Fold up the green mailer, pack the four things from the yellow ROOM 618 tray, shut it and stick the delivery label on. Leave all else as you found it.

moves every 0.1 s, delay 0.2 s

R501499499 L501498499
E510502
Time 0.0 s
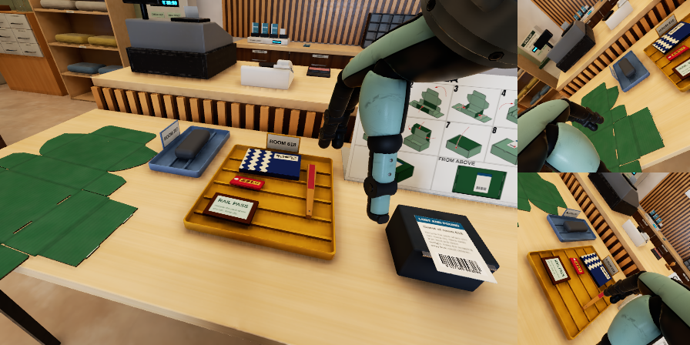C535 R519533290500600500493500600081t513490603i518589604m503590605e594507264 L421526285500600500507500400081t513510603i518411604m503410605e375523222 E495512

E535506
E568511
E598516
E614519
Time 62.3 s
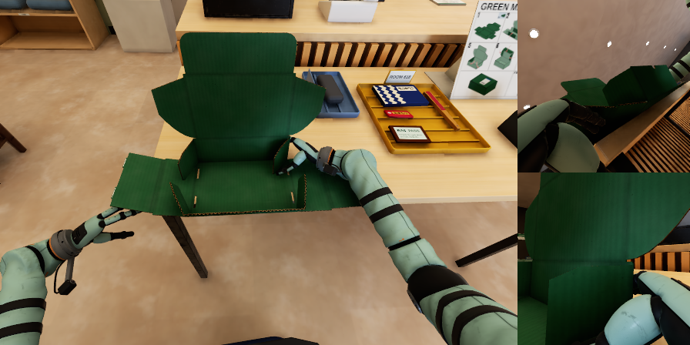C552 R515626353416554490468465588073t526498604i518581606m503586605e582618269 L430634310573551546459586470079t512507604i517415605m503415605e413627219 E492539

L512479499493494489500m501499500
Rt465504496i500499500 L514481498494494489500
L516483498494494489500i501496499
Ri500502499 L516483498493494490500i501495499
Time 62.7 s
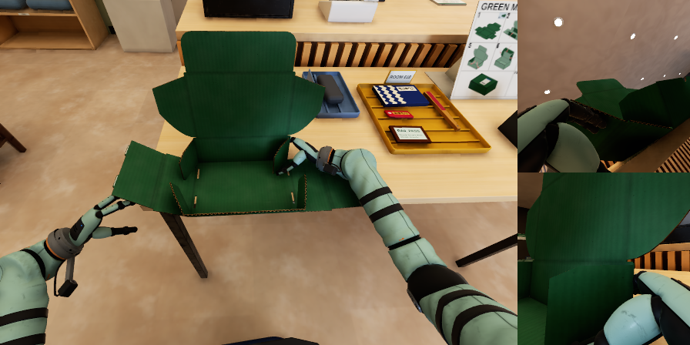C552 R515626353416554490468465588073t526497604i518580607m503586605e582617269 L436623310576544548477587457078t512507604i517418606m504415605e420630212 E492539

L516484498493495490500m499500500e508501485
L518486499494495490500i501496499e503500485
L519489499494495490500e502499485
L519491499494495491500e503499486
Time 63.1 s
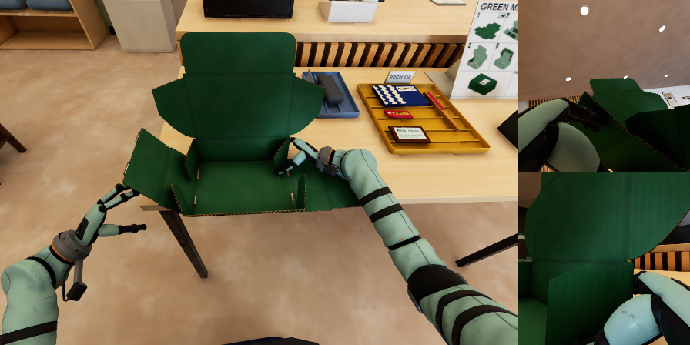C552 R515626353416554490468465588073t526498604i518581606m503586605e582618269 L442616309578537550495584446080t512507604i517414605m504414605e423630206 E492539

L519491499495495491500i501499500e506500488
Ri500499501 L519493499495495492500i501500500e504500490
Rt466503496i500498501 L518495500495496492500e501499491
L517495500495496492500i501502500
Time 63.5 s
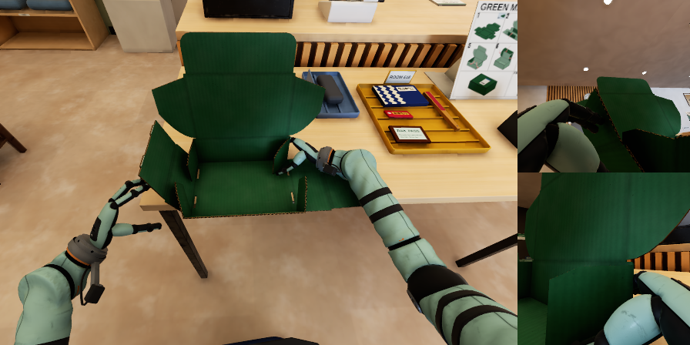C552 R515626353416554490468465588073t526498604i518582606m503586605e582618269 L450612308579531553509579440081t512507604i518413605m503415605e424630202 E492539

L518495500494496492500
Ri499500500 L521496500493495492500i500502501
Ri500501499 L520496501494495492500i500502501e504500495
Ri500502499 L512497501497497495500i500503501e500500498
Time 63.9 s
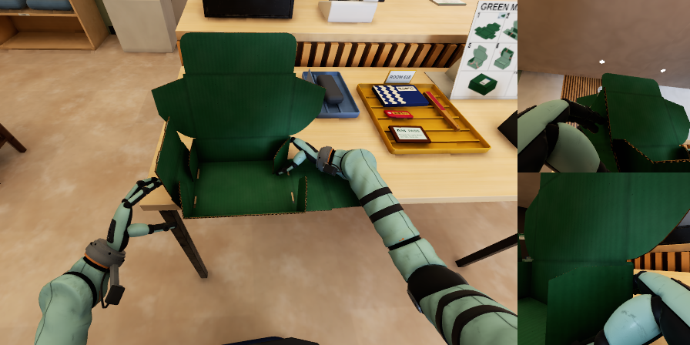C552 R515626353416554490468465588072t526498604i518580607m503586605e582618269 L458610308578526556523572434080t513507604i518413604m503415605e426630198 E492539

Li500503501e499500499
hold
L500500501
Ri500499500 Li499503500
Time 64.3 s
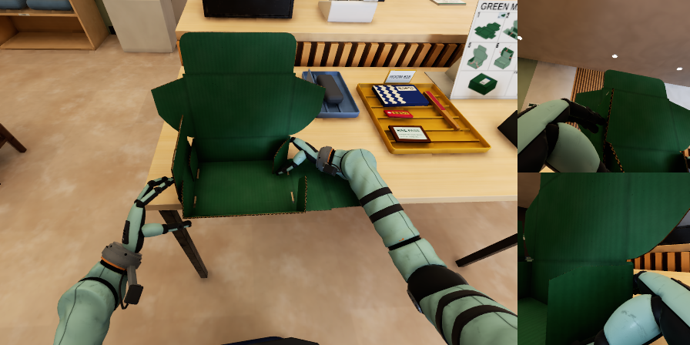C552 R515626353416554491468465588073t526498604i517582606m503586605e582618269 L463608308577523559532566432080t513507604i518414605m503415605e427630197 E492539

hold
L501500502
Ri500499501
Rt467503496i501498501
hold
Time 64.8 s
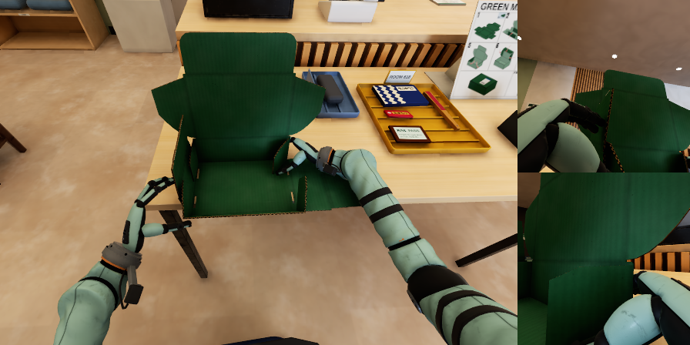C552 R515626353416554491468465588073t526498604i517581606m503586605e582618269 L463609308577523559532566432079t513507604i517415605m503415605e427630197 E492539

Li501501501
Ri500499500
hold
Rt468503497 L501499506503500501500
Ri500501500 L503498513508499502500e509504512
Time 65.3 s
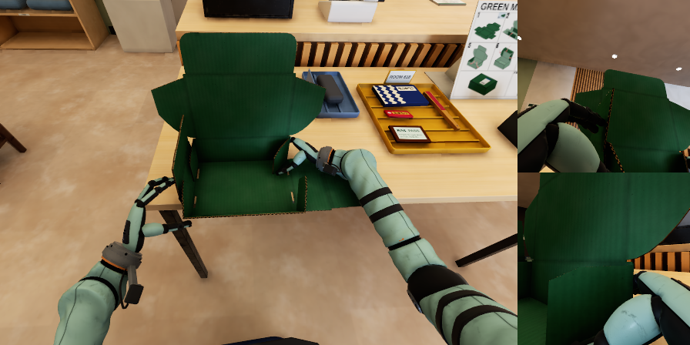C552 R515626353416554491468465588072t525498604i518580607m503586605e582618269 L463609308577523559532566432079t513507604i518415606m503415605e427630197 E492539

L504497517510498502500e517505517
L504496518511498502500e523505518
L504496515509500504500i500499500e505503517
L505497509503504507500
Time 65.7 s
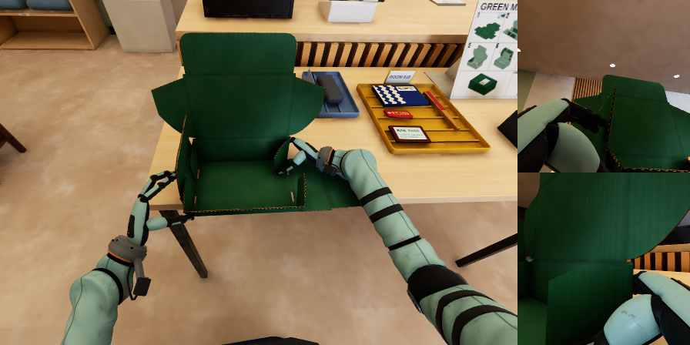C552 R515626353416554491468465588072t526498604i518581606m503586605e582618269 L464608312576519562531573439080t513508604i518416606m503415605e432631201 E492539

Ri500501500 L504498505500507510500t499498501
L504498503500508510500
L506498504497508510500t499497501
Rt467503497 L507498506494508510500t499496501m500501500
